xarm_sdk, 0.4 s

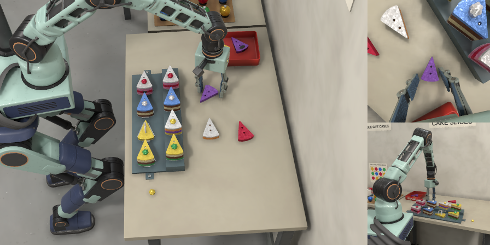R 540 -118 23, 0 0 -100, -87 49 0, 61. Base. Camera 248 -1153 1365, 11 56 -82, 98 -21 -2
arm.set_servo_cartesian([540.3, -118.2, 23.3, -179.8, 0.1, -119.6])
arm.set_gripper_position(374)
base.move(0.0, 0.0, 0.0)

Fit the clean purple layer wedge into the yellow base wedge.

arm.set_servo_cartesian([540.3, -118.2, 23.1, -179.8, 0.1, -119.6])
arm.set_gripper_position(264)
base.move(-0.1, 0.0, 0.0)
